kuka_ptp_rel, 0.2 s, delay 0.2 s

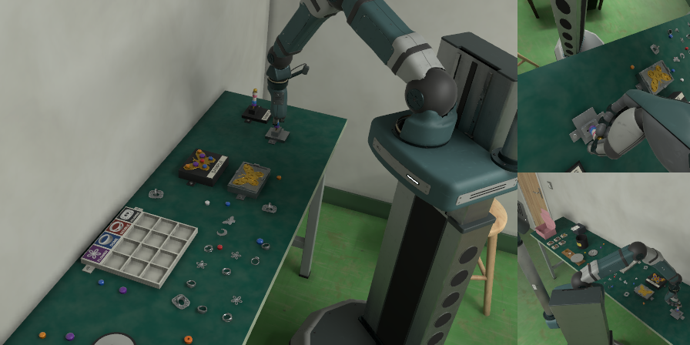R joints 80 60 86 34 -141, 122 -558 89, -29 -53 -80, 39 70 -60, 5, tips 13 18 125, 20 36 110, 5 39 106. Torso joints 777. Base. Camera 965 846 1083, -39 -70 -60, -89 45 6

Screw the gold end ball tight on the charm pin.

PTP_REL {A1 -0.15, A2 2.10, A3 -4.71, A4 2.69, A5 18.56}
GRIP(0.0)
